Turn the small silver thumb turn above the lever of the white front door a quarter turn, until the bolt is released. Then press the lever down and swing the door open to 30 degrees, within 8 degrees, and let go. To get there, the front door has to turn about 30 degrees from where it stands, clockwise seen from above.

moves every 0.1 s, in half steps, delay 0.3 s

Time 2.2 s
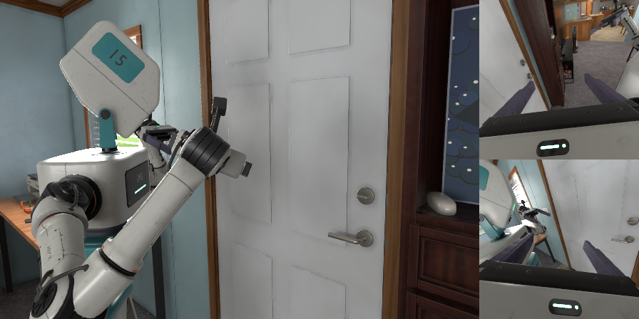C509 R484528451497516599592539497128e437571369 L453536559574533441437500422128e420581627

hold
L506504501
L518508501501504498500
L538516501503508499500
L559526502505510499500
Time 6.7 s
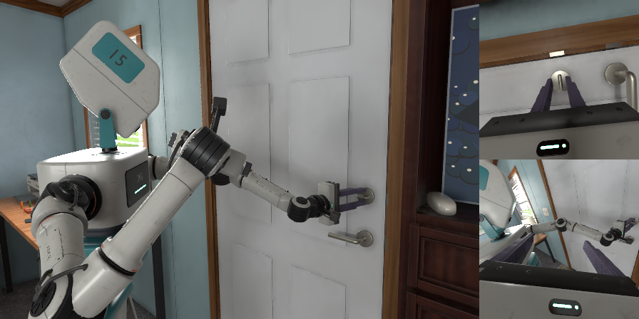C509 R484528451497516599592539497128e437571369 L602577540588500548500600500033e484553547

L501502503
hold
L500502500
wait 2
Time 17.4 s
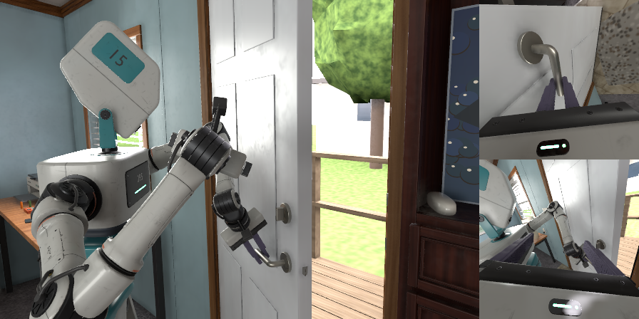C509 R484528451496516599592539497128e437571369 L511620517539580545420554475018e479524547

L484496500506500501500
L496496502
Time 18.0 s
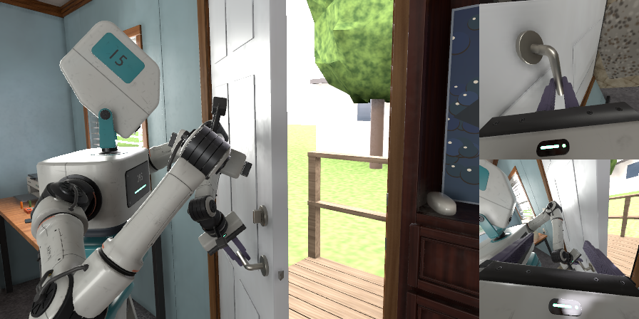C509 R484528451496516599592539497128e437571369 L501620515541577549419555480018e478524543

hold
hold
hold
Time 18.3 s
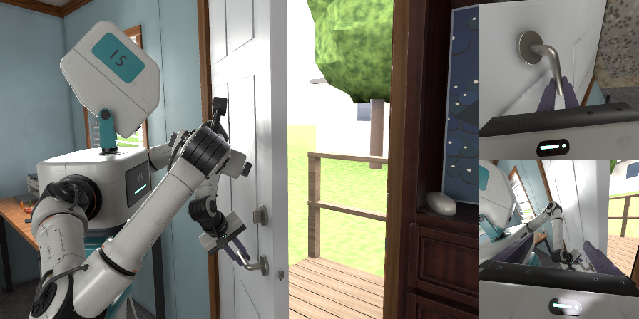C509 R484528451497516599592539497128e437571369 L501620515541577549419555480018e478524543

hold
hold
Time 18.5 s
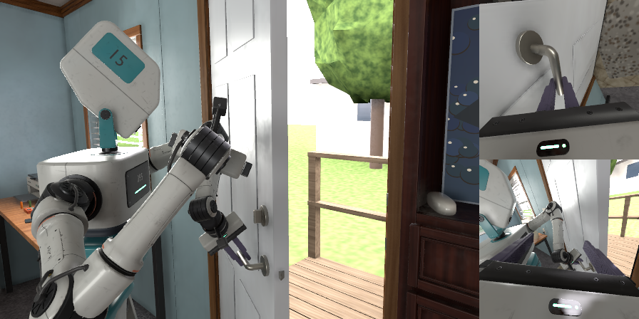C509 R484528451497516599592539497128e437571369 L501619515540577550419556480035e478524543

L497498498
L490488497
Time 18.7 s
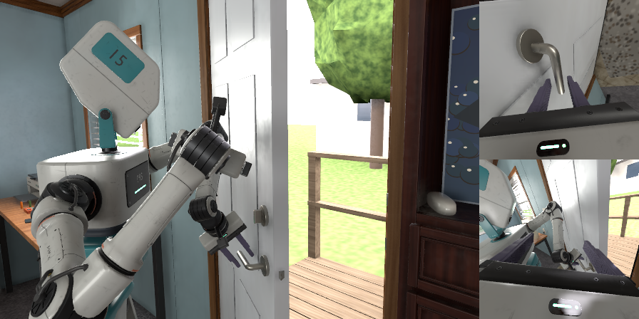C509 R484528451497516599592539497128e437571369 L501619515540576550419556480042e478524542

L483476493
L470460488500500500503e487470495
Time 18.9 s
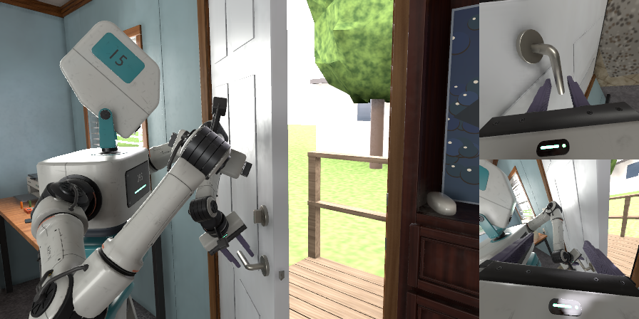C509 R484528451497516599592539497128e437571369 L501619515540576551419556480042e478524542

L460450486500500500536e482462495
L450450487
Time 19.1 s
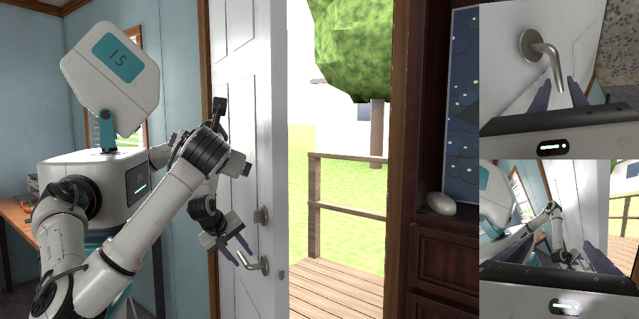C509 R484528451497516599592539497128e437571369 L499616514540576551419556480042e477522542

L449458492500500500535
L460472493
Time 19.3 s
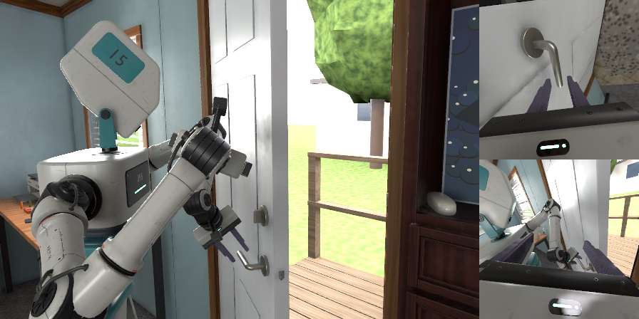C509 R484528451496516599592539497128e437571369 L495611513540576550419556480052e475518541

L473486498
L487496499
